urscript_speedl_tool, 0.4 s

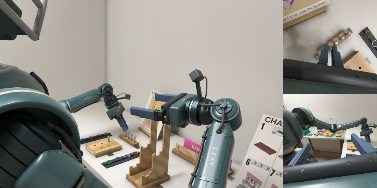R 24 190 631, -82 7 56, 56 -9 83, 110. L -64 464 1118, 49 87 -10, -21 0 -98, 10. Base. Camera 530, 1 25 97, 100 -3 0

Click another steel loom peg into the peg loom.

speedl(in_tool([0.000, 0.000, 0.000, 0.00, 0.00, 0.00]), a=5) # right
rq_move(0) # right
speedl(in_tool([0.010, 0.118, -0.106, 0.00, 0.00, 0.00]), a=5) # left
rq_move(255) # left
set_base([0.000, 0.000, 0.000])
